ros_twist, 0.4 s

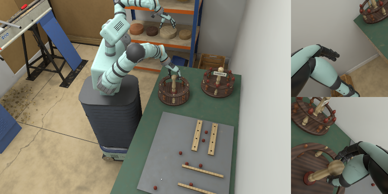R 458 -54 1047, 0 -1 -100, 91 -41 0, 38, tips 13 14 104, 20 65 106, 5 64 105. L 401 371 1147, 0 0 -100, -100 0 0, 81, tips 13 10 103, 18 -89 104, 3 -90 105. Base. Camera 452 -1070 2014, -12 65 -75, 99 10 -8

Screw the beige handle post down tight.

right_twist: {linear: {x: -0.002, y: 0.000, z: -0.001}, angular: {x: 0.00, y: 0.02, z: 2.08}}
right_gripper: {position: 0.038}
right_thumb: {thumb_x: 0.000, thumb_y: 0.000, thumb_z: 0.000}
right_index: {index_x: 0.000, index_y: 0.000, index_z: 0.000}
right_middle: {middle_x: 0.000, middle_y: 0.000, middle_z: 0.000}
left_twist: {linear: {x: 0.000, y: -0.003, z: 0.001}, angular: {x: 0.00, y: 0.00, z: 0.00}}
left_gripper: {position: 0.081}
left_thumb: {thumb_x: 0.000, thumb_y: 0.000, thumb_z: 0.000}
left_index: {index_x: 0.000, index_y: 0.000, index_z: 0.000}
left_middle: {middle_x: 0.000, middle_y: 0.000, middle_z: 0.000}
cmd_vel: {linear: {x: 0.000, y: 0.000}, angular: {z: 0.000}}
